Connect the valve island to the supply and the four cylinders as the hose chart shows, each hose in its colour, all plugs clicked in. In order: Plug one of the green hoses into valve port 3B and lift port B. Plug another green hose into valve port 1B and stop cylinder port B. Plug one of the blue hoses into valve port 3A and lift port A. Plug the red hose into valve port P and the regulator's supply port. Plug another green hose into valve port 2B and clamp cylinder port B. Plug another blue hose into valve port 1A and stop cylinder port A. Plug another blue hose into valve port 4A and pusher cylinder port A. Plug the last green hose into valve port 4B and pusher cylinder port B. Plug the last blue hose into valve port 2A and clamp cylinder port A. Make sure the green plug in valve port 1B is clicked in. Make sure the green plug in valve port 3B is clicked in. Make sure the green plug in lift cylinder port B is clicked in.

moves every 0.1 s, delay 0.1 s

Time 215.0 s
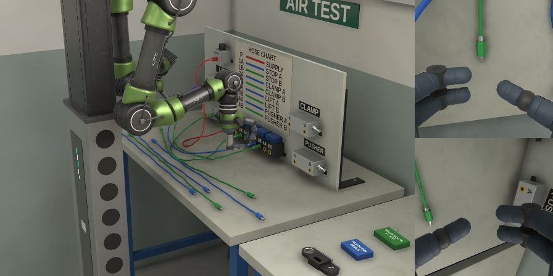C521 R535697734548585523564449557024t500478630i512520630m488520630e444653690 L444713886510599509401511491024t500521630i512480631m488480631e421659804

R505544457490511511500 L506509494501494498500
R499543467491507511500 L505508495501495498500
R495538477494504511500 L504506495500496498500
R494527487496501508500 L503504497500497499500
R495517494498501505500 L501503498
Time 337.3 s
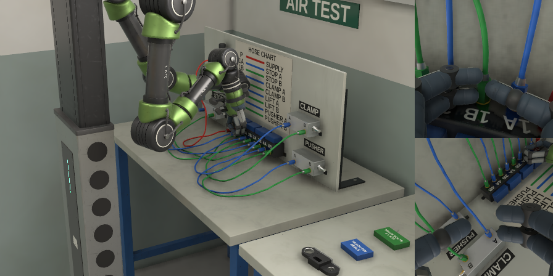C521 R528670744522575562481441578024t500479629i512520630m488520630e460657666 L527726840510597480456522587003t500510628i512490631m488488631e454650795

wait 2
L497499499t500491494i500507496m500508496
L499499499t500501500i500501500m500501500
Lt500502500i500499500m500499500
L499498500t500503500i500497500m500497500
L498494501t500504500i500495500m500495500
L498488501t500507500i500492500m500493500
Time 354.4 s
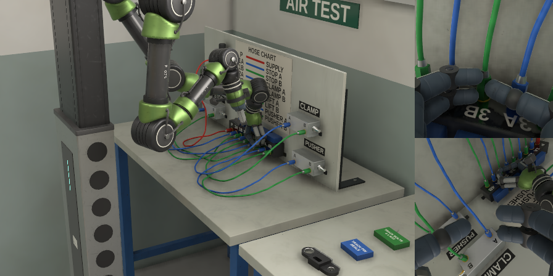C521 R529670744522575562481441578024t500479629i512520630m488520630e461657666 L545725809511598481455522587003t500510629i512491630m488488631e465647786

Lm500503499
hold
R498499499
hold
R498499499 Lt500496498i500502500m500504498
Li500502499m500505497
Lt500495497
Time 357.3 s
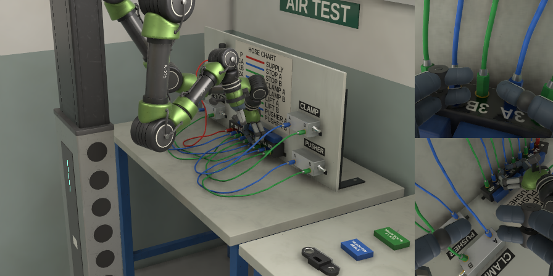C521 R528670744522575562481441578024t500479629i512520630m488520630e460657666 L542720809511598481455522587024t500522629i512481630m488480631e459650785

L468454495504498492500t500499500
L465456494506497488500
L464460493508495485500
L465463493509495483500
L465465493509495483500
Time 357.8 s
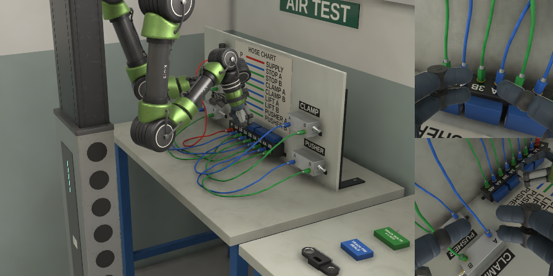C521 R528670743522575562481441578024t500479629i512520630m488520630e460657666 L528700807529595491454522586024t500521629i512481630m488480631e436657779

L465467494509495482500
L464469494509495482500
L463471494509495482500
L460472495509495482500
L457473495509495483500
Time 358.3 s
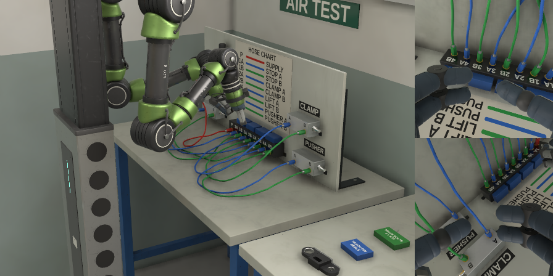C521 R528670744522575562481441578024t500479629i512520630m488520630e460657666 L513686805553584507454522586024t500521629i512481630m488480631e409658775

L458475496508496486500
L463479497505497490500
L472485498503498493500
L482491499
L490495499
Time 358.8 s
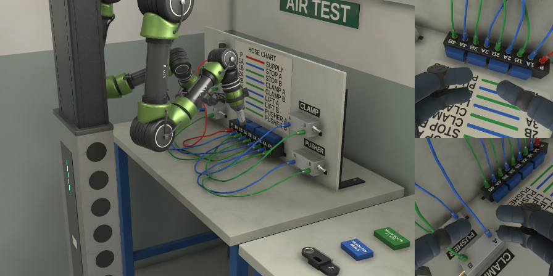C521 R528670744522575562481441578024t500479629i512520630m488520630e461657666 L500678804564575516453522585024t500521629i512481630m488480631e388654773

hold
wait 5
R500500500
hold
hold
L500500505501500501500
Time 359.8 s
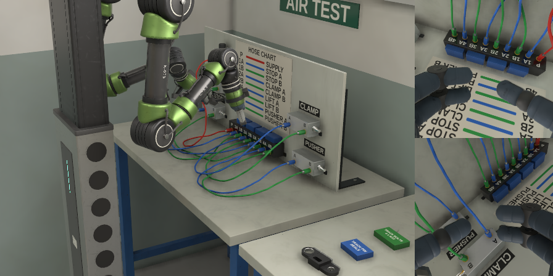C521 R528670744522575562481441578024t500479629i512520630m488520630e461657666 L498677804565575516453523585024t500521629i512481630m488480631e387653773

L502500513501500503500
L505500524503499507500
L509500533505498511500
L511500538507498515500
L512501539508498517500
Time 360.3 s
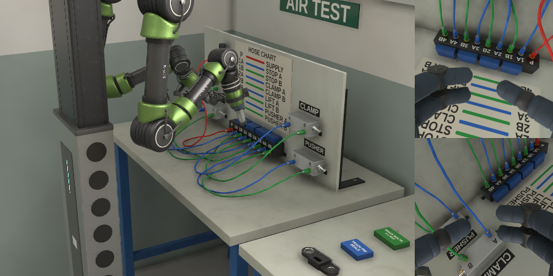C521 R528670744522575562481441578024t500479629i512520630m488520630e461657666 L500678813558579519451515586024t500521629i512481630m488480631e398656771

L512501539508497519500
L511501537508497519500
L510500536509497520500
L509500534509497520500
L507500534509497520500
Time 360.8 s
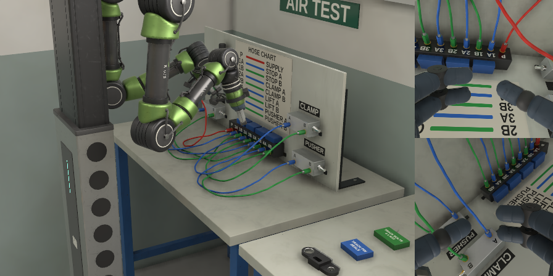C521 R528670744522575562481441578024t500479629i512520630m488520630e461657666 L504679830533589531447490584024t500521629i512481630m488480631e419659776

L506500533509497519500
L504500534509497519500
L503500534509497519500
L502500535508497519500
L502500535508498519500
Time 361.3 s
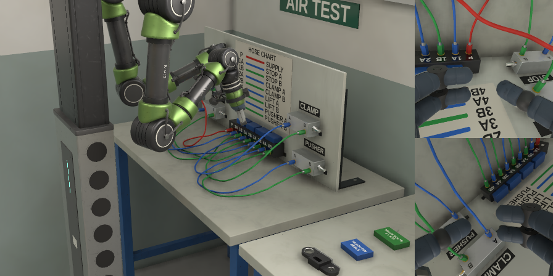C521 R528670744522575562481441578024t500479629i512520630m488520630e461657666 L506679845504590543450464579024t500521629i512481630m488480631e435658781

L501501537508498519500
L500502539509498519500
L498503541509498519500
L497504544508498517500
L495507545506498513500
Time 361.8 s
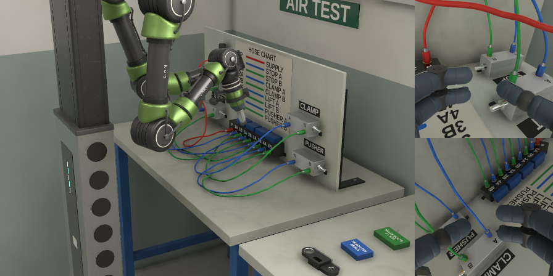C521 R528670744522575562481441578024t500479629i512520630m488520630e460657666 L506680862477581553461442572024t500521629i512481630m488480631e447654788

L494509544504499508500
L493511537
L494511527
L495509516
L497506509
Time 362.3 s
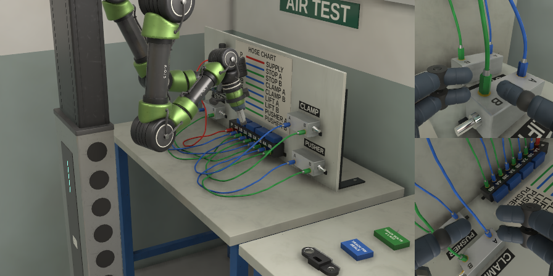C521 R528670744522575562481441578024t500479629i512520630m488520630e460657666 L504685879469576556466436569024t500521629i512481630m488480631e451652794

hold
hold
hold
L500501500506501503500
L500503500512501506500
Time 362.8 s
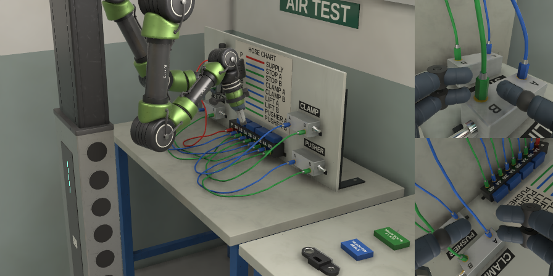C521 R528670744522575562481441578024t500479629i512520630m488520630e460657666 L503686881469576557466435569024t500521629i512481630m488480631e452651794

L500504500516501509500
L501504500518501509500
L500504501518501509500
L499504501518500509500
L499504502516500509500
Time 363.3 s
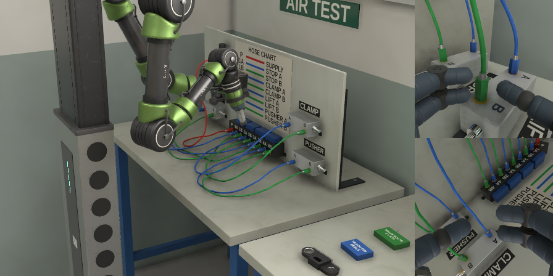C521 R528670744522575562481441578024t500479629i512520630m488520630e460657666 L504687882461556573477417551024t500521629i512481630m488480631e455650794

L499503503514500507500
L498503504509501505500
L498501504
hold
hold
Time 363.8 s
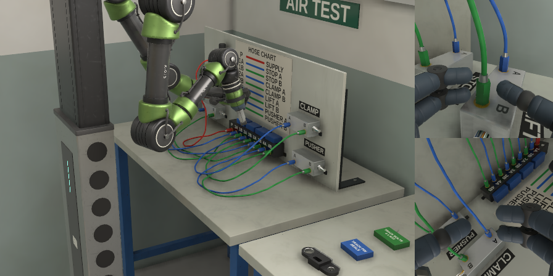C521 R528670744522575562481441578024t500479629i512520630m488520630e460657666 L503688884457540581485409537024t500521629i512481630m488480631e459648796

hold
hold
L498500499t500495500i500505500m500505499
L498500500
Lt500495500m500505500
Lt500495500i500505500m500505500
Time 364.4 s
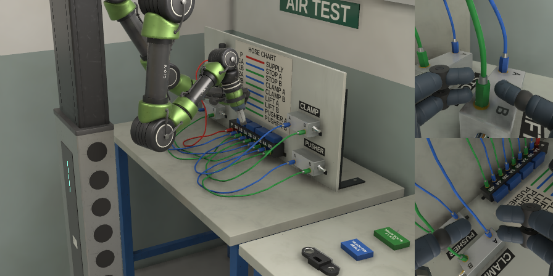C521 R528670744522575562481441578024t500479629i512520630m488520630e460657666 L503688884458540581485409538016t500517629i512484630m488484630e458648796

Lt500495500i500505500m500505500
Lt500495500m500505500
Lt500501500i500505500m500499500
Lt500497498i500502499m500503498
Lt500489493i500508496m500509495
Lt500482488i500512492m500514492
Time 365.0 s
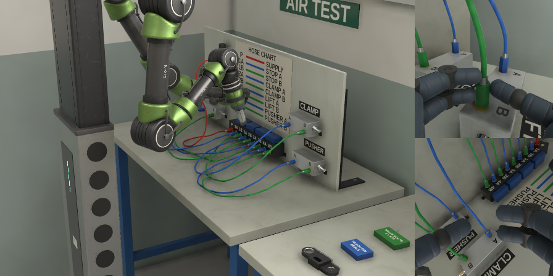C521 R528670744522575562481441578024t500479629i512520630m488520630e460657666 L503689884458540581485409538009t500514630i512489631m488486631e458648796

Lt500486491i500510494m500511494
hold
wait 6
L501499500
L502499501
L504499502
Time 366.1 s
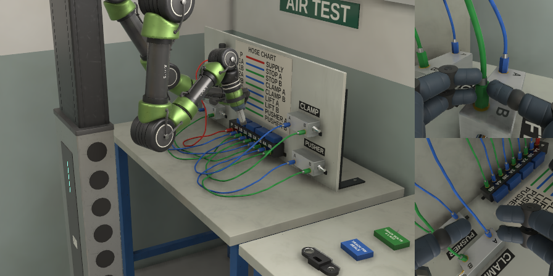C521 R528670744522575562481441578024t500479629i512520630m488520630e460657666 L503689884457541581485409538006t500511628i512490630m488487630e459648796

L506498503t500486491i500511494m500513494
L508498504t500485489i500512493m500514493
L509498505t500483488i500514492m500515492
Lm500516491
hold
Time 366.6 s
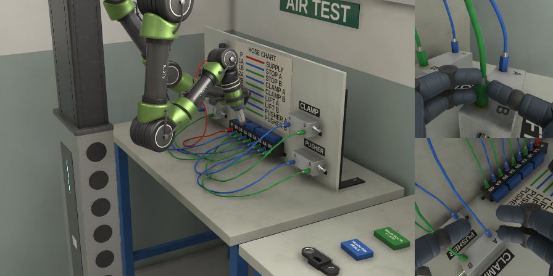C521 R528670743522575562480441578024t500479629i512520630m488520630e461657666 L503688884457540581485409538005t500510627i512489630m488487631e461647797

hold
L506498504
L503499502
L500499500
L498499499
L496500498
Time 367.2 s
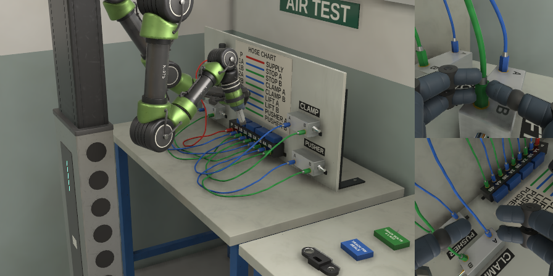C521 R528670744522575562481441578024t500479629i512520630m488520630e461657666 L503688884458541581485409538005t500510627i512489630m488487631e459648796

hold
L497499498
hold
hold
hold
hold
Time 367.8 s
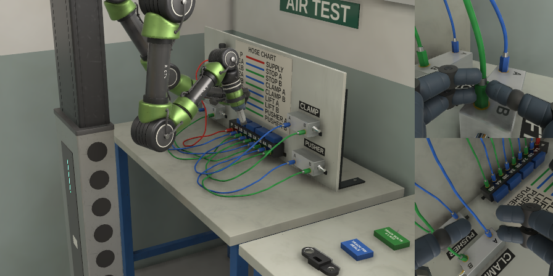C521 R529670744522575562481441578024t500479629i512520630m488520630e460657666 L503689884458541581485409538005t500510627i512489630m488487631e458648796

hold
R498499498
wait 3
L496499498
L495499497
hold
hold
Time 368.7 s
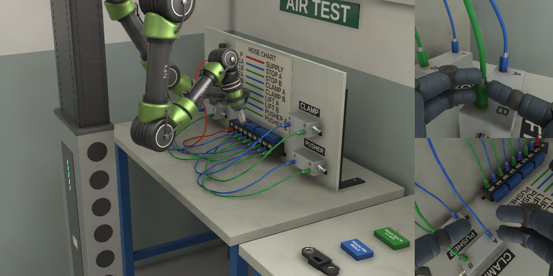C521 R528670744522575562481441578024t500479629i512520630m488520630e460657666 L503688884458541581485409538005t500510627i512490630m488487631e458649795

R498499499
hold
hold
L497500499t500486490i500512492m500514491
L499500500t500495496i500504496m500506495
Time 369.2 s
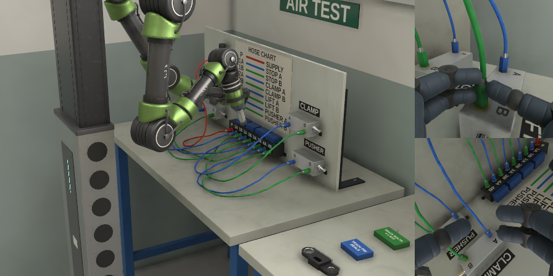C521 R528670744522575562481441578024t500479629i512520630m488520630e460657666 L503689884458541581485409538005t500510627i512490630m488487631e458648795

Lt500507501i500494500m500497499
L500499499t500511502i500491500m500494499
L501497495t500511503i500490501m500493500
L503495490t500508502i500494501
L505492480t500502500m500498500
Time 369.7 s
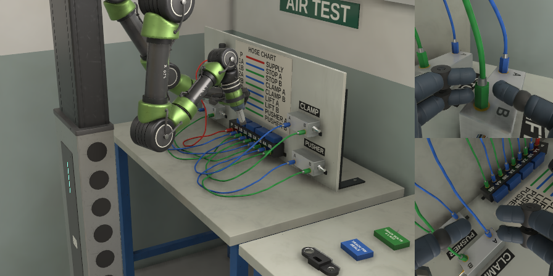C521 R528670744522575562481441578024t500479629i512520630m488520630e460657666 L503688883457541581485409538022t500520629i512481630m488481630e458648795

L506489469500500499500
L506486458497501496500t500499500
L506484451494502492500
L503485449490503488500
L501486452488504486500
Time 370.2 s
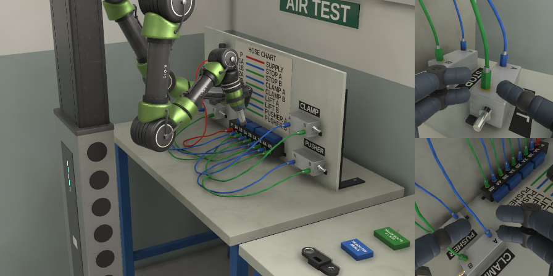C521 R528670744522575562481441578024t500479629i512520630m488520630e460657666 L506683868462547580480412542024t500521630i512480631m488480630e451653787

L498488456487504485500
L497489459486504484500
L496490461486504484500
L496490462486505484500
L494491462486505484500
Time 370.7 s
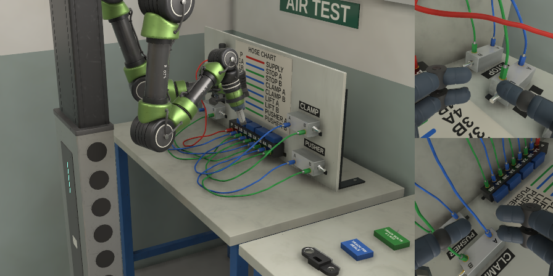C521 R528670744522575562481441578024t500479629i512520630m488520630e460657666 L507679849480569570464429560024t500521630i512480631m488480630e438657780

L494491463486505484500
L493492463486505484500
L493492463486505484500
L492492461486505484500
L491492460486504484500
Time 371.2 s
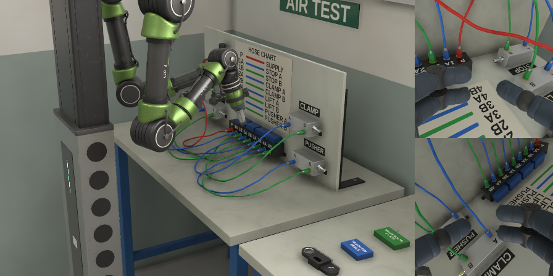C521 R528670743522575562481441578024t500479629i512520630m488520630e460657666 L505676832504584555455453576024t500521630i512480631m488480630e426659777

L491492458486504484500
L491493458487504485500
L492493461489504488500
L493495466492503491500
L495496475495502495500
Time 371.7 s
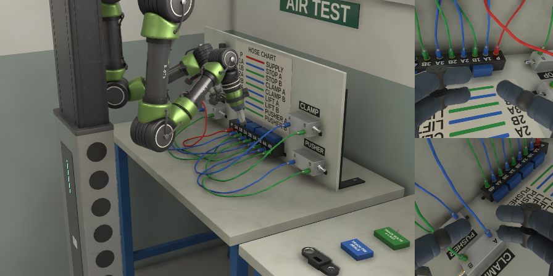C521 R528670743522575562481441578024t500479629i512520630m488520630e460657666 L502673814526589538452478585024t500521630i512480631m488480630e415659776

L497498484
L498499492
hold
hold
hold
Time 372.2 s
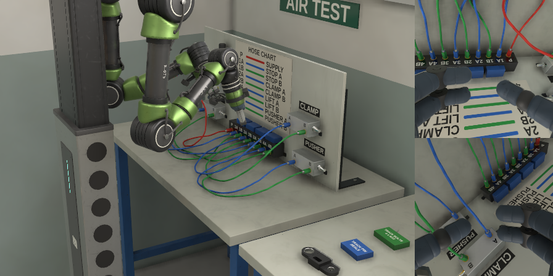C521 R528670743522575562481441578024t500479629i512520630m488520630e460657666 L501673809529589535453482586024t500521630i512480631m488480630e414659776

hold
hold
hold
hold
hold
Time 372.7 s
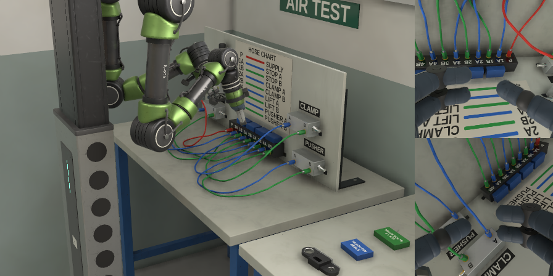C521 R528670743522575562481441578024t500479629i512520630m488520630e460657666 L501673809529589534453482586024t500521630i512480631m488480630e414659776

hold
hold
hold
hold
hold
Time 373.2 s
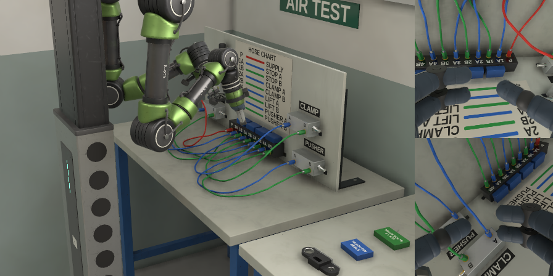C521 R528670743522575562481441578024t500479629i512520630m488520630e460657666 L501673809529589534453482586024t500521630i512480631m488480630e414659776

done
